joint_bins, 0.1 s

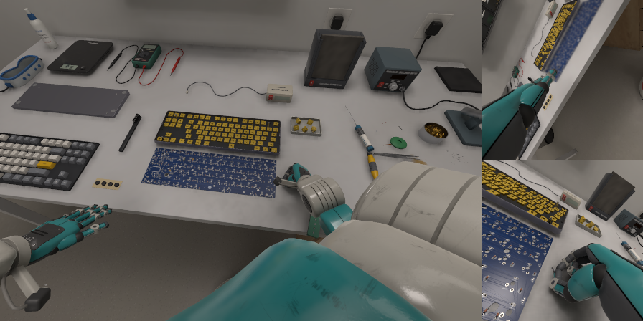R joints -29 6 24 115 6 -41 53, 232 -292 1, 38 19 -90, 53 -85 5, 0, tips 11 25 72, 13 33 72, 4 29 48, -6 26 42, -14 26 38. L joints 82 61 -99 121 68 -46 12, 307 117 113, -8 9 -99, -60 79 12, 20, tips 37 -68 49, 18 -95 64, 3 -101 68, -11 -95 64, -26 -79 58. Torso joints 348. Head -38 56. Camera 96 -43 476, 44 -34 -83, -61 -79 0

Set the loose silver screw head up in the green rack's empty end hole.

128 128 128 128 128 128 128 0 128 128 128 128 128 128 128 128 128 128 128 128 128 128 128 128 128 128 128 128 128 128 80 128 128 128 128 128 128 128 128 128 128 128 128 128 128 128 128 128 128
